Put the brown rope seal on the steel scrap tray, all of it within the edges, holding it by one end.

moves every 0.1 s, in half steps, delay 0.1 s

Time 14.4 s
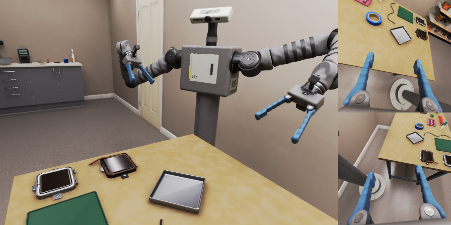C518 R470551521549565442434483426124e436567619 L591567404429566475448476582124e686493480

hold
L492512494500500503500
L479532484498500507500
L457558471496500511500
L435580463495500512500
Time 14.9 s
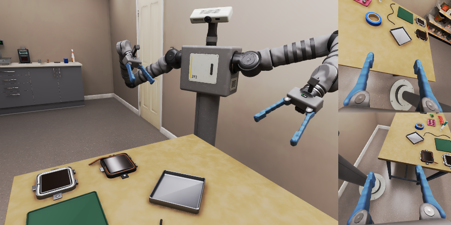C518 R470551521549565442434483426124e436567619 L589570403428564475449475582124e686495479

L414588463493500511500
L396586467492498509489
L390572478492498506500
L395554487494498505500
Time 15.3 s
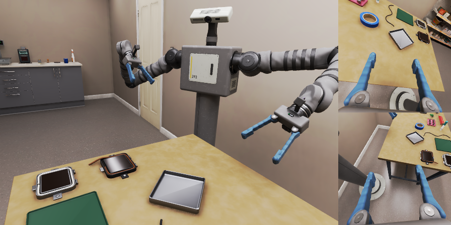C518 R470551521549565442434483426124e436567619 L575584397424559473451475583113e683511467

L401540492495498504488
L397530496496496501500
L382526500494496500487
L366518509495496497500
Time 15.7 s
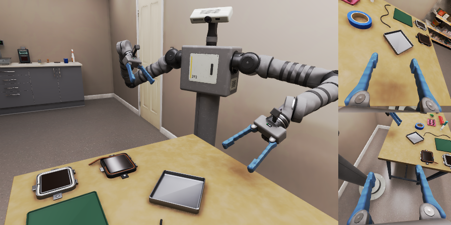C518 R470551521549565442435483426124e436567619 L558591397423557472451476584096e678536461

L360512517493496495487
L356504522495496494500
L356500528495496494487
L357496532495498494500
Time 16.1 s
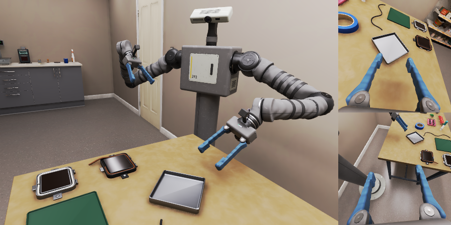C518 R470551521549565442434483426124e436567619 L536593399425559470450479584070e663558455

L359492535495498491490
L361490537495498491500
L359488538497498490492
L361490540497498490500
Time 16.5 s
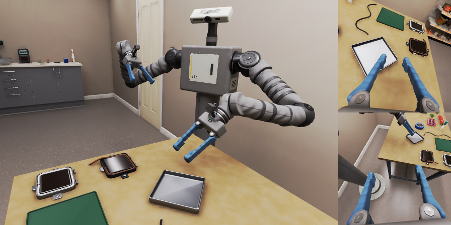C518 R470551521549565442434483426124e436567619 L513592405428561468448483584047e641569448

L360490543497500490496
L362492544497500490500
L363492546498498488500e353480481
L362494544498498488500e354456480
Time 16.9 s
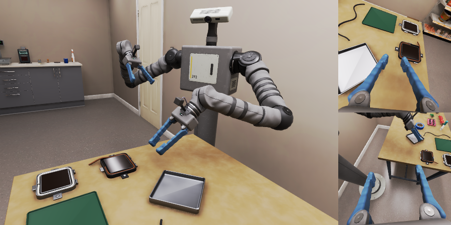C518 R470551521549565442434483426124e436567619 L490591412432565467447487584040e617571444

L363498543497498487500e355436481
L363504543497500487500e354432492
L363512543498500486500e352434505
L366522540497500484500e352430518
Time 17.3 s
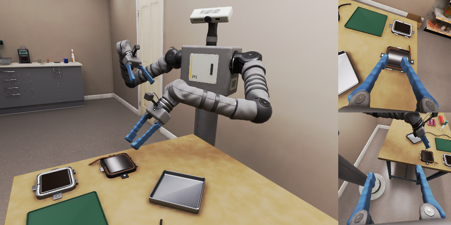C518 R470551521549565442435483426124e436567619 L467591419437569465446492583040e594563441

L368532536497500484500e351422529
L386536529498500486500e368424536
L407538521498498488500e390434538
L441528511499498493500e425456529
